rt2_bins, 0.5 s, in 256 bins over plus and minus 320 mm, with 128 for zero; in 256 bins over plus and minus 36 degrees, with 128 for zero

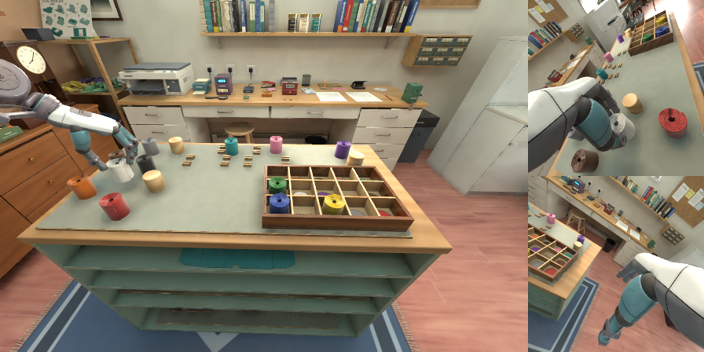R 511 -556 336, 0 0 -100, 100 0 0, 119, tips 21 -14 152, 30 130 154, 6 130 155. L 711 472 115, 2 -2 -100, -58 81 -3, 46, tips 22 -23 153, 30 -89 155, 6 -90 154. Base. Head 4 38. Camera 262 7 430, 79 6 -61, 7 -100 0

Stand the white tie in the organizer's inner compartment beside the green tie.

0 128 128 128 128 128 128 0 128 128 128 128 128 128 128 128 128 127 85 139 127 128 135 187 128 128 128 128 128 128 128 128 128 128 128 128 128 128
